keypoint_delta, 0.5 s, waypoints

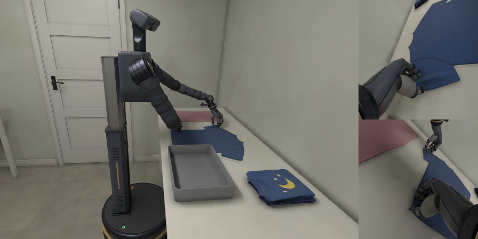R -10 576 1341, -1 100 1, 98 0 18, 26, tips 14 25 125, 21 65 125, 4 66 125, -12 66 122, -28 67 109. L 321 575 1447, 0 100 0, -63 0 77, 23, tips 15 -27 125, 21 -65 125, 4 -65 125, -12 -66 122, -28 -67 109. Base. Camera 592, 1 35 94, 100 -4 0

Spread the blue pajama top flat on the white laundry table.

R508504501519500503483500496t500509500i500489500m500491500r500490500l500490500 L505503494510500487489500513t500492500i500510500m500510500r500510500l500509500 B500500500
